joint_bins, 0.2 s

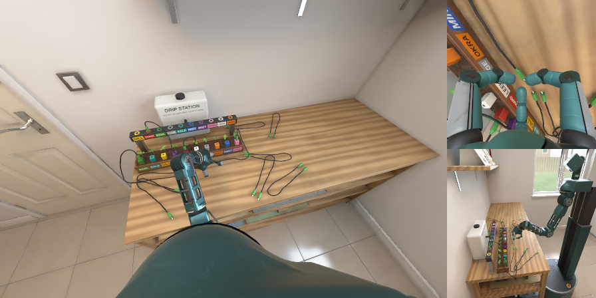R joints -9 16 109 -43 -88 -123, 544 -25 54, 30 -9 -95, -50 83 -23, 19, tips 0 -20 135, 14 8 135, -15 8 134. Torso joints 638. Base. Camera 104 -18 708, 62 -15 -77, -24 -97 0

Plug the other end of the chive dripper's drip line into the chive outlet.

129 134 120 129 121 131 36 128 128 128 128 128 128 127 128 128 128 128 128 128
